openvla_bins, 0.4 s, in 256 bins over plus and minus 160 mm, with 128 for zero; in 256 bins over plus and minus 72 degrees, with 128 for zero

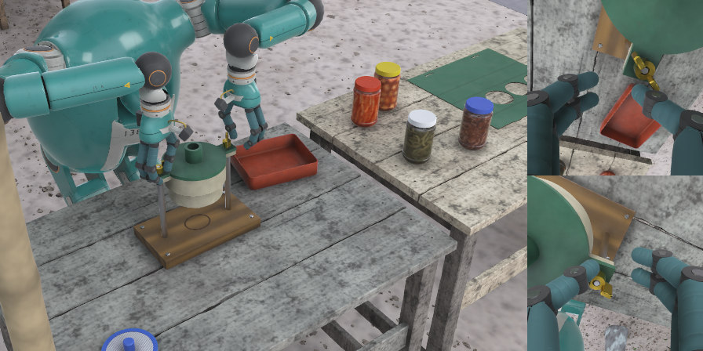R -215 -9 1520, -2 81 58, -46 51 -73, 31, tips 0 -24 145, 12 24 146, -12 24 146. L -48 -87 1627, -1 81 58, -78 -37 51, 32, tips 0 25 145, 12 -24 147, -12 -24 147. Base. Camera 1110, 1 -81 -58

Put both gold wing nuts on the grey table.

114 116 144 128 128 128 64 128 128 128 128 128 128 128 128 128 102 131 123 127 136 133 65 128 128 128 128 128 128 128 128 128 128 128 128
